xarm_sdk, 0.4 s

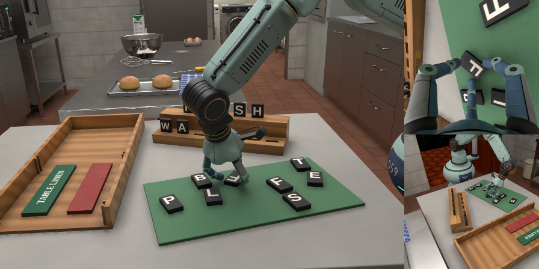R 507 -2 37, -25 -42 -87, 45 75 -49, 48, tips 0 -31 147, 28 16 147, -28 16 147. Base. Camera 596 841 481, -2 -93 -37, -100 4 -4
arm.set_servo_cartesian([507.4, -2.0, 37.1, -150.6, -0.1, 148.9])
arm.set_gripper_position(285)
arm.move_thumb(0.0, -31.2, 146.9)
arm.move_index(27.8, 16.2, 146.5)
arm.move_middle(-27.8, 16.0, 146.7)
base.move(0.0, 0.0, 0.0)

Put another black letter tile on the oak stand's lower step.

arm.set_servo_cartesian([507.4, -2.3, 28.0, -150.7, -0.1, 148.9])
arm.set_gripper_position(288)
arm.move_thumb(0.0, -31.4, 147.0)
arm.move_index(27.9, 16.2, 146.5)
arm.move_middle(-27.8, 15.9, 146.7)
base.move(0.0, -0.2, 0.0)
